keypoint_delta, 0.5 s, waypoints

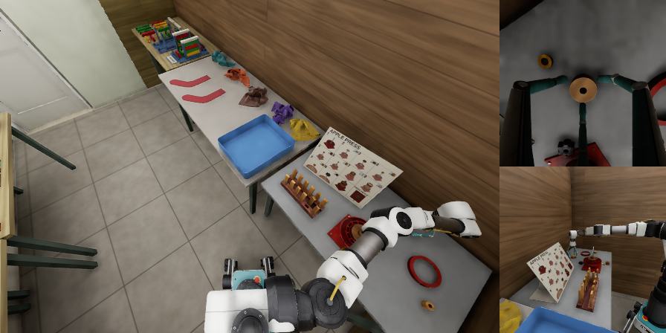R 860 1029 228, 0 100 0, -35 0 -94, 69, tips 0 -41 200, 36 20 200, -36 21 199. Base. Camera 1049, -1 85 52, 100 1 0

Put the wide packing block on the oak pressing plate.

R500500500495500489504501512t500508500i494496500m505497500 B500500500
